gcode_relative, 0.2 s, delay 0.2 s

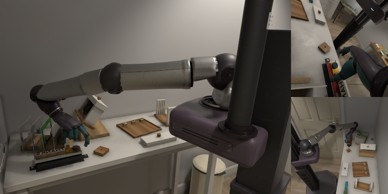R 534 277 81, -7 -4 -100, -84 -53 8, 89, tips 15 -6 124, 24 98 126, 6 99 125, -10 40 66, -21 39 59. Base. Camera -237 653 533, 67 -68 -29, -70 -71 4

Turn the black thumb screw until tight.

G91 G1 X-1.2 Y-0.2 Z0.6 A-0.1 B-0.4 C17.7 S49.2
M100 (thumb) 0.0 11.8 -0.1
M100 (index) -0.1 -8.1 0.0
M100 (middle) 0.0 -7.1 -0.1
